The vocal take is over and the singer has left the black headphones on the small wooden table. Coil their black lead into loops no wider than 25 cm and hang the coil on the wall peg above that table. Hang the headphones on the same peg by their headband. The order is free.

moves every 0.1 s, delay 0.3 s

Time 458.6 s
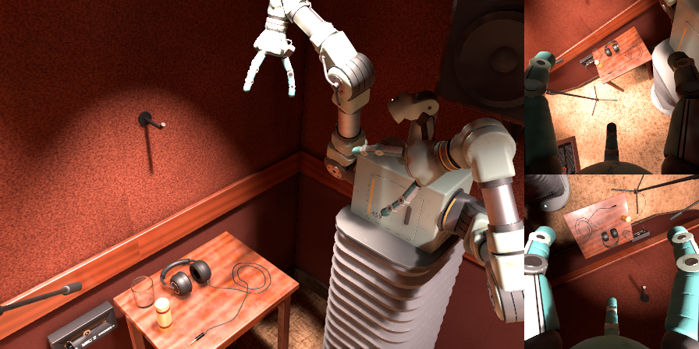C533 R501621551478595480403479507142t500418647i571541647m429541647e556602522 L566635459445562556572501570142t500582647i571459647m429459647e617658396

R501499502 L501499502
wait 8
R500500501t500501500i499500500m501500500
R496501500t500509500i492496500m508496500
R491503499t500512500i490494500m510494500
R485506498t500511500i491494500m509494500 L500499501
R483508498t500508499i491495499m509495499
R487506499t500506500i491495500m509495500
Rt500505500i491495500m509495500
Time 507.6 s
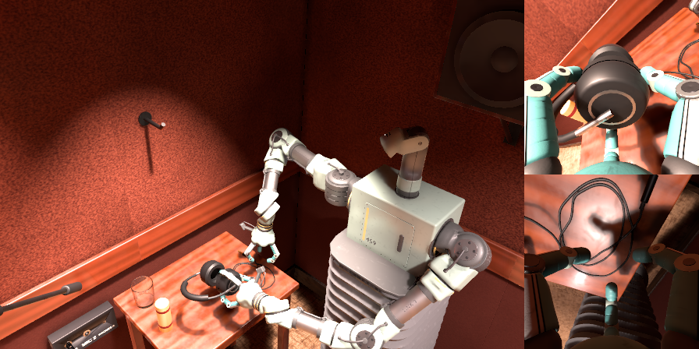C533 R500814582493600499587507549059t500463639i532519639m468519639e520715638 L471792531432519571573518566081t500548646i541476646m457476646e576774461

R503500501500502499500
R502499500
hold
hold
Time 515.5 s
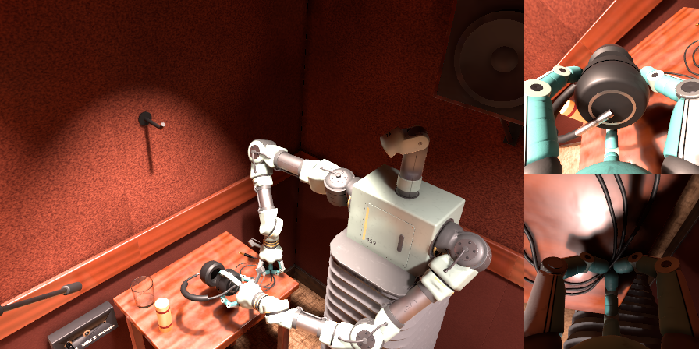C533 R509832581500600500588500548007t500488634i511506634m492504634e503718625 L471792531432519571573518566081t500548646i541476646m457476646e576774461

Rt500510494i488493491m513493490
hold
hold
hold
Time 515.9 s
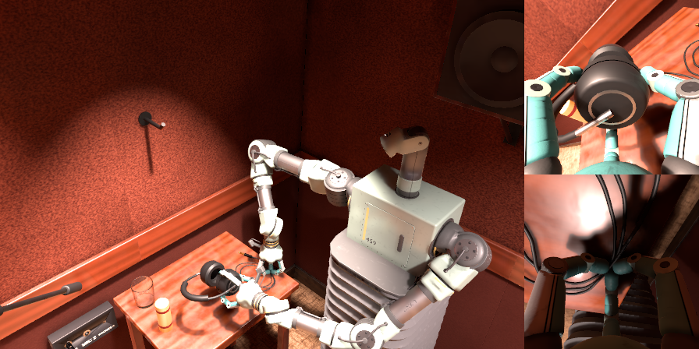C533 R509832581501600500588500548004t500488633i508505633m492504634e503718625 L471792531432519571573518566081t500548646i541476646m457476646e576774461

hold
hold
hold
hold
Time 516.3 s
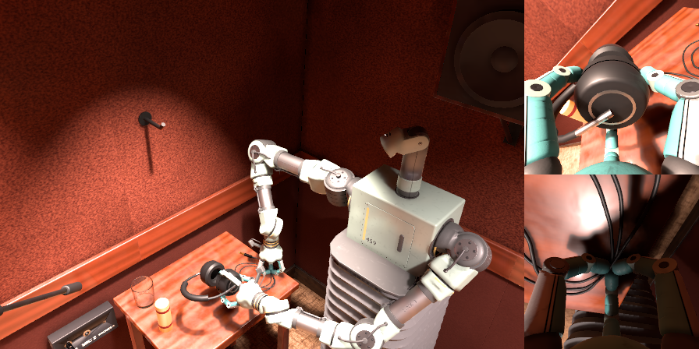C533 R509832581500600500588500548004t500489633i508505633m492505634e503718625 L471792531432519571573518566081t500548646i541476646m457476646e576774461

hold
R501499501
R501498501
R501496501
R501494500
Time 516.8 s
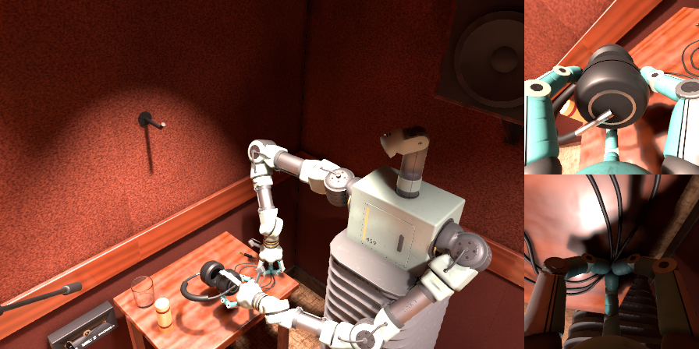C533 R509832581500600500588500548004t500489633i508505633m492505634e503718625 L471792531432519571573518566081t500548646i541476646m457476646e576774461

R501491499
R501490499
R502489499e503495504
R502490500e502495503
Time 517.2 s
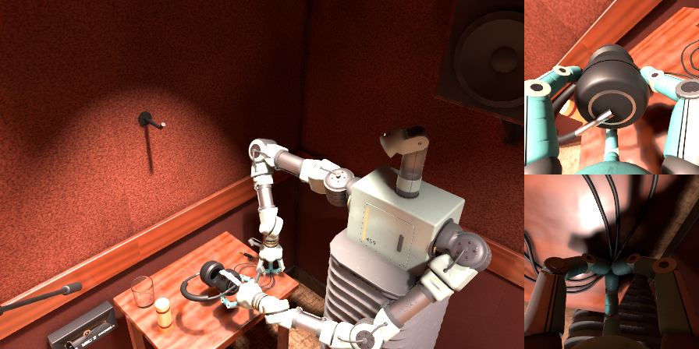C533 R509830581500600500588500548004t500489633i508505633m492505634e504717626 L471792531432519571573518566081t500548646i541476646m457476646e576774461

R501493500e500496501
R501496500
hold
hold
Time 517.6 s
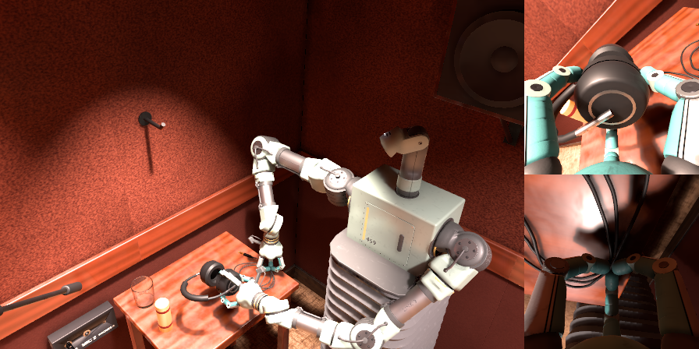C533 R509827581500600500588500548004t500489633i508505633m492505634e506715627 L471792531432519571573518566081t500548646i541476646m457476646e576774461

hold
hold
R502497500 L502495500
R501492500e499494499 L502490500e499493503
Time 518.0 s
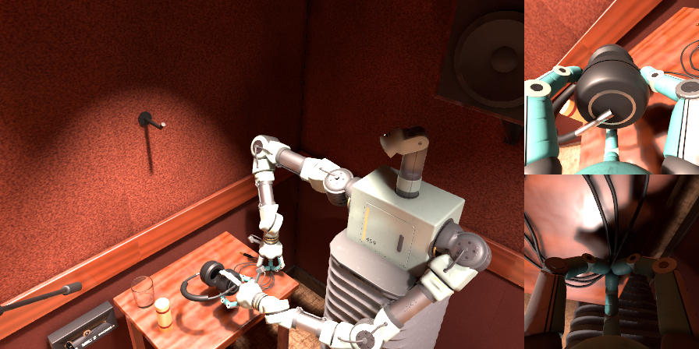C533 R509827581500600500588500548004t500489633i508505633m492505634e506715627 L471792531432519571573518566081t500548646i541476646m457476646e576774461

R501484500e499485499 L502482500e499485503
R501475500e499477500 L502474500e499477502
R502469500e502473502 L503467501e498473499
R502470500e502474501 L503469500e498473499
R501472500e501475501 L503470500e499474500
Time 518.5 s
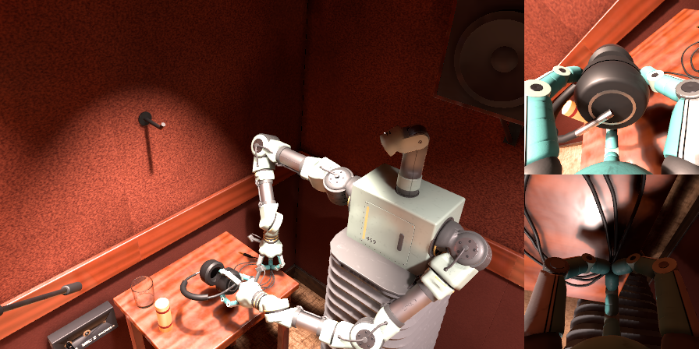C533 R509823581500600500588500548004t500489633i508505633m493505634e506710628 L471789531432519571573518566081t500548646i541476646m457476646e576770461

R501475500e499477499 L502474500e499476503
R501476500e499477499 L502474501e499476503
R502475500e498477499 L502474501500500501500e499476503
R502475500e498477498 L503474500e500476503
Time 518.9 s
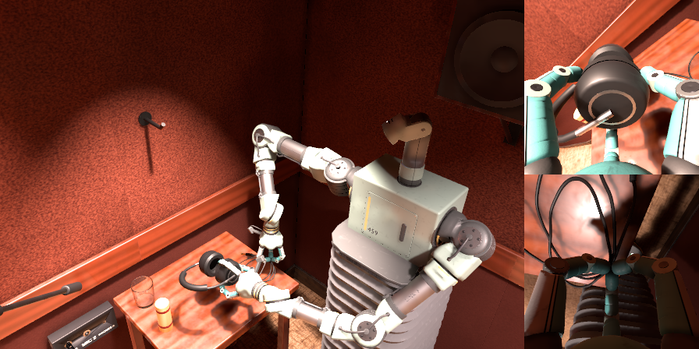C533 R509813581500600500588500548004t500489633i508505633m493505634e507700629 L471778531432519571573518566081t500548646i541476646m457476646e576760459

R502475500e498476498 L503474500e500476503
R501476500e497478498 L503475500e500477504
R501481499e495480496 L502480500e501479507
R501488500e495487495 L502487500e501486508
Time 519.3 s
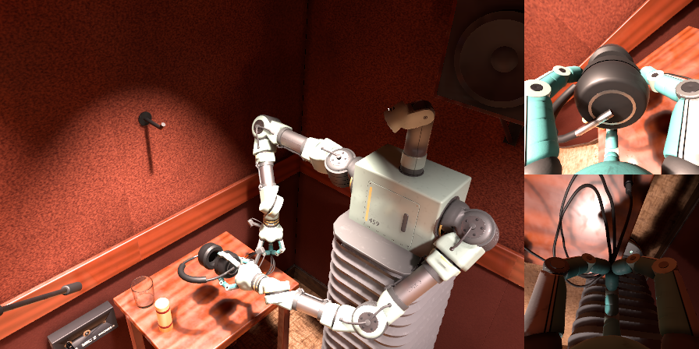C533 R509804582500600500588500548004t500489633i508505633m493505634e507691628 L471769531432519571573519566081t500548646i541476646m457476646e576751459

Re496495496
hold
R502499499
L502496500
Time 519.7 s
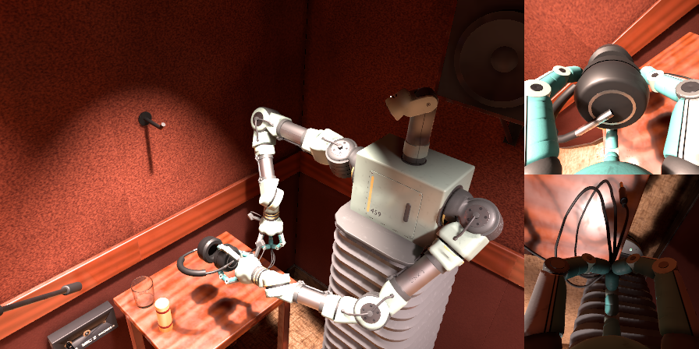C533 R509798581500600500588500548004t500489633i508505633m493505634e505685627 L471763531432519571573518566081t500548646i541476646m457476646e576745461

hold
hold
hold
hold
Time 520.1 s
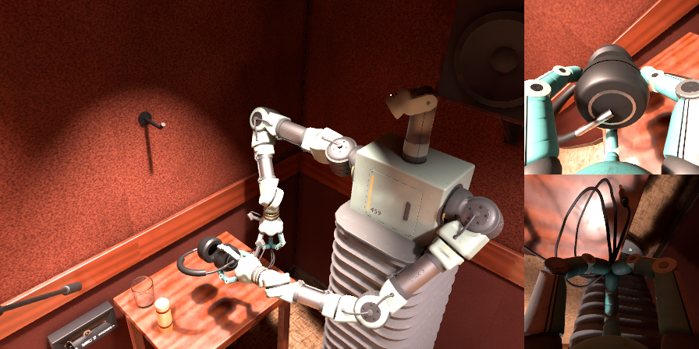C533 R509798581500600500588500548003t500489633i508505633m493505634e506686627 L471763531432519571573518566081t500548646i541476646m457476646e576745461

R499487501500497501500 L501492500499500503500
R496474501501494502500 L500487500498500505500
R493462502501490503500 L500481501496500507500
R490457502501488504500 L500478501495500509500
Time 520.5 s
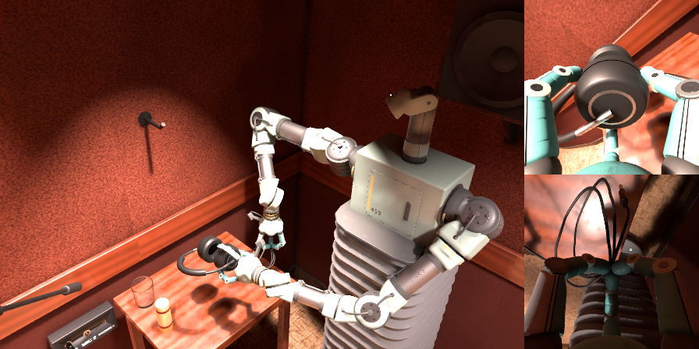C533 R509798581500600500588500548003t500489633i508505633m493505634e506685628 L471763531432519571573518566081t500548646i541476646m457476646e576745461

R485454504502484505500 L499474501494501510500
R481453506503481505500e525480514 L498472501493501512500
R476452507504478505500e523479512 L497469501492501513500
R474452507505476506500e520480509 L497468501492500513500t499478496m531515491
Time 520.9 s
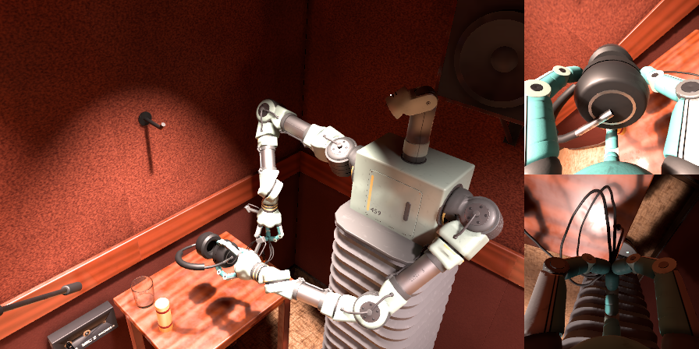C533 R505785582496600500581503559003t500489633i508505633m493505634e515678634 L470757531430516570571528564081t500548646i541476646m457476646e575743459

R473452507505475506500 L497467500492500513500
R473452507505475506500 L497467500492500514500
R473452507505476506500 L497468500491500514500e489483493
R473452507505476506500 L497468502491501514500e487478491
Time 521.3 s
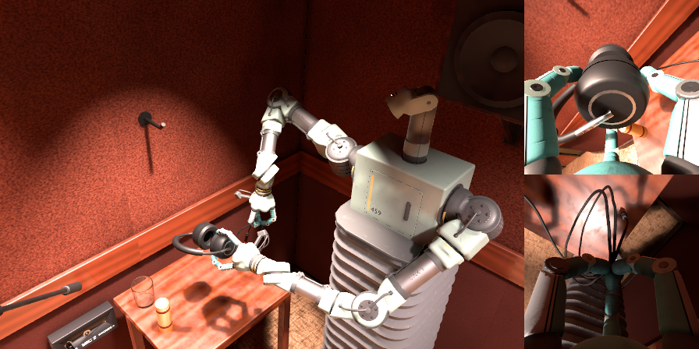C533 R496768585489599504561504579003t500489633i508505633m493505634e524670638 L468747531429513569566545560081t500548646i542476646m457476646e572739456

R472451507506476506500 L497469502491501513500e486475490
R472451506506475505500 L498469501491500513500e487476491
R473450504507475504500 L498470501491500513500e489478493
R473449503508476504500 L499470501491500513500e490479495
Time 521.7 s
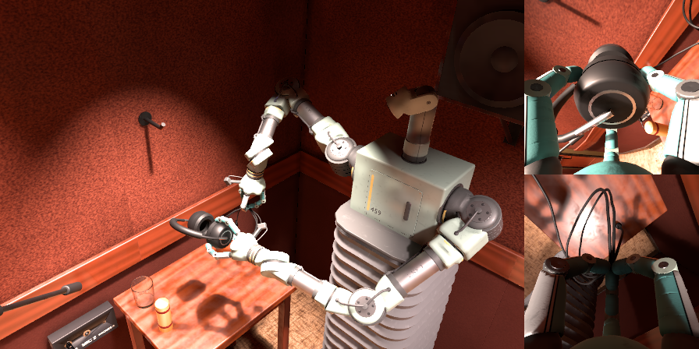C533 R485750588480598505534502594003t500489633i508505633m493505634e529661639 L466736531427508568557562553081t500548646i542476646m458476646e568732453

R473448501510477504500 L498471502491500513500e490479497
R473447500511477504500 L498471502491500513500
R473446498511477504500 L498472502490500513500
R473446497512478503500 L498472501490500512500
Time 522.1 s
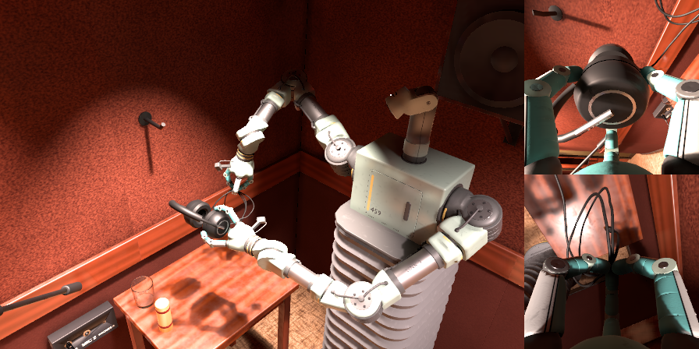C533 R474732589474596507503493600003t500489633i508505633m493505634e531653638 L464726532427504568546576545081t500548646i542476646m458476646e565725450

R473445495513478503500e488478483 L498472502490500512500
R474445494514479503500 L498473502490500513500
R474445493514479503500 L498474502490500513500
R475445493515479503500 L498473501490500513500
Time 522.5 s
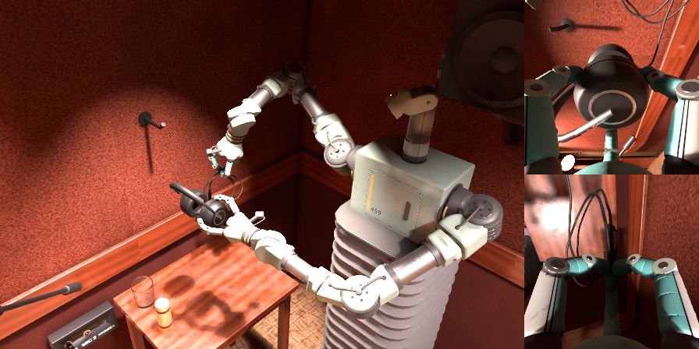C533 R463713589467594513476478595003t500489633i507505633m493505634e528644632 L462716532426501567533588534081t500548646i542476646m458476646e562719450

R474445493515479503500 L499473501491500512500
R475445493515479503500 L499474501491500512500t499477496i472515491m530516491
R475445493515480503500 L498475502491500512500
R475445493515480503500 L498476502491500511500
